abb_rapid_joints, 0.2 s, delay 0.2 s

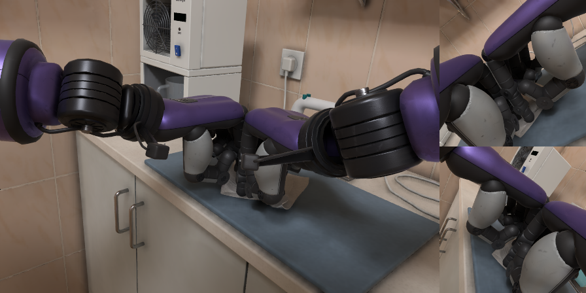R joints -53 126 40 124 9 -35 109, 798 -278 874, 36 22 -91, 87 26 41, 0, tips 37 77 141, 30 84 218, 11 76 130, -17 70 116, -39 68 105. L joints 86 10 -89 91 -153 41 -115, 832 -260 877, 30 -37 -88, -65 59 -47, 0, tips 36 -77 140, 30 -87 218, 11 -76 130, -18 -70 116, -39 -68 105. Torso joints 342. Camera 169 -255 1204, 93 5 -37, 8 -99 7
T_ROB_R: MoveAbsJ [-53.2,125.8,40.4,124.3,9.0,-35.3,108.6], vmax, fine, tool0;
T_ROB_R: g_MoveTo 0.0;
T_ROB_R: Set_thumb [36.6,77.0,140.5];
T_ROB_R: Set_index [30.0,84.5,217.6];
T_ROB_R: Set_middle [11.0,76.4,129.8];
T_ROB_R: Set_ring [-17.5,70.2,115.9];
T_ROB_R: Set_little [-39.0,67.6,104.6];
T_ROB_L: MoveAbsJ [86.2,10.3,-89.5,91.0,-153.0,41.0,-115.5], vmax, fine, tool0;
T_ROB_L: g_MoveTo 0.0;
T_ROB_L: Set_thumb [36.4,-77.1,140.4];
T_ROB_L: Set_index [29.6,-87.4,218.4];
T_ROB_L: Set_middle [11.0,-75.8,130.0];
T_ROB_L: Set_ring [-17.8,-69.9,115.7];
T_ROB_L: Set_little [-38.6,-68.2,104.7];
Set_torso [341.7];

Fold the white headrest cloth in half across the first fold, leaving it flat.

T_ROB_R: MoveAbsJ [-53.2,126.1,40.2,124.2,9.2,-35.3,108.5], vmax, fine, tool0;
T_ROB_R: Set_thumb [37.2,77.0,140.3];
T_ROB_R: Set_index [31.6,75.3,214.6];
T_ROB_R: Set_middle [10.0,76.3,130.7];
T_ROB_R: Set_ring [-17.4,70.2,116.4];
T_ROB_R: Set_little [-39.3,67.5,104.4];
T_ROB_L: MoveAbsJ [86.3,10.1,-89.6,90.8,-152.9,41.1,-115.6], vmax, fine, tool0;
T_ROB_L: g_MoveTo 0.3;
T_ROB_L: Set_thumb [36.4,-77.2,140.3];
T_ROB_L: Set_index [31.2,-77.6,214.6];
T_ROB_L: Set_middle [11.0,-75.8,129.9];
T_ROB_L: Set_ring [-17.7,-69.9,116.1];
T_ROB_L: Set_little [-38.5,-68.3,104.6];
